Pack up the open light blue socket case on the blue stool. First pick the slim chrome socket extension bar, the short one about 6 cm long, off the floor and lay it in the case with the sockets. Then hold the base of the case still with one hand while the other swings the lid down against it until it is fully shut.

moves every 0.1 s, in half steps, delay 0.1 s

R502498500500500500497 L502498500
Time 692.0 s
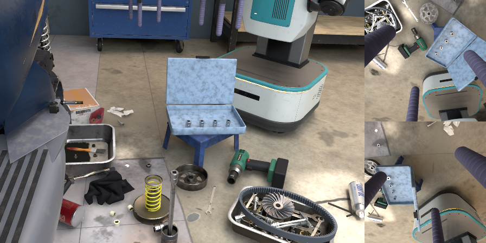C529 R468594623500600500420500559116e530479681 L533571530500600500419500559116e611499591

R498510500500502500500
R494528501500504500492
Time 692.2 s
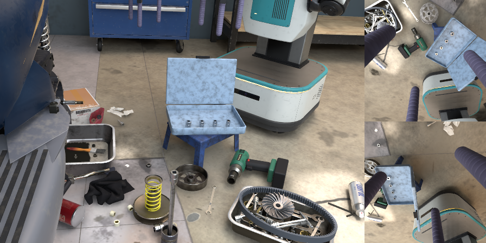C529 R468595623500600500420500560113e530479680 L533571530500600500419500559116e611499591

R489554504500506500500
R485576505500508500494
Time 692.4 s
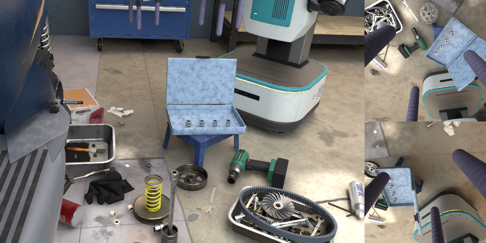C529 R467600624501600500421500562108e527481678 L533571530500600500419500559116e611499591

R483590505500510502500
R481594504500510502493
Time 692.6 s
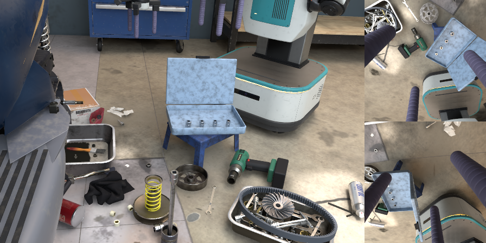C529 R465611624501600500424500565102e523485674 L533571530500600500419500559116e611499591

R481594504500510500500
R479596504498512502494
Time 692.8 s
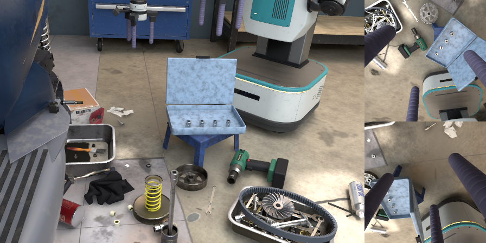C529 R462624624501600501427500569091e518491670 L533571530500600500419500559116e611499591

R479598504498512502500
R479596504500512502494
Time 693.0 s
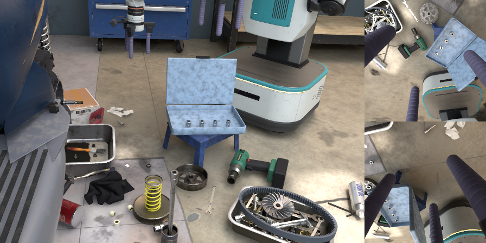C529 R460633625501600500430501571089e513497667 L533571530500600500419500559116e611499591

R479596504500512502500
R481596504500510502494
